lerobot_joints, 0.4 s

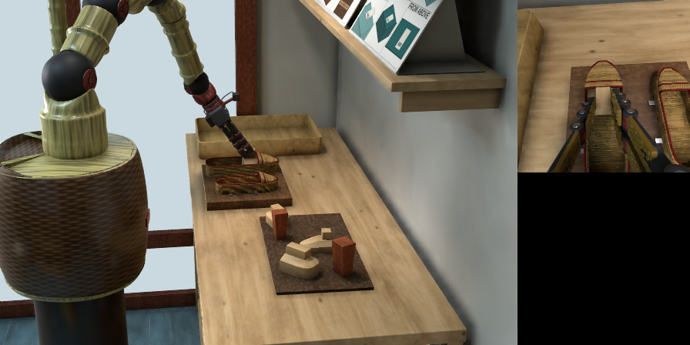R joints -65 50 24 76 -71 30 -57, 453 608 120, 55 6 -83, 10 -100 -1, 25. Torso joints 417. Camera 461 -1764 1006, 2 92 -38, 100 -2 0
{"j1.pos": -65.5, "j2.pos": 50.2, "j3.pos": 24.0, "j4.pos": 75.8, "j5.pos": -71.1, "j6.pos": 30.3, "j7.pos": -56.6, "grip.pos": 19, "t1.pos": 416.9}

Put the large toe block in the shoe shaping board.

{"j1.pos": -65.5, "j2.pos": 51.6, "j3.pos": 21.0, "j4.pos": 77.6, "j5.pos": -71.5, "j6.pos": 30.1, "j7.pos": -56.1, "grip.pos": 33, "t1.pos": 416.9}
